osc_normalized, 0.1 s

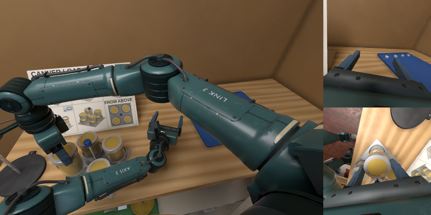R 465 110 155, -1 0 -100, 95 32 -1, 71. L 491 -273 113, 74 -67 0, -67 -74 -1, 95. Base. Head -27 40. Camera 105 -39 547, 68 -35 -65, -46 -89 0

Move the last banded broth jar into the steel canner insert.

[-0.002, 0.002, -0.039, 0.000, 0.000, 0.000, -0.12, 0.000, 0.000, 0.000, 0.000, 0.000, 0.000, -0.72, 0.000, 0.000, 0.000, 0.000, 0.000]
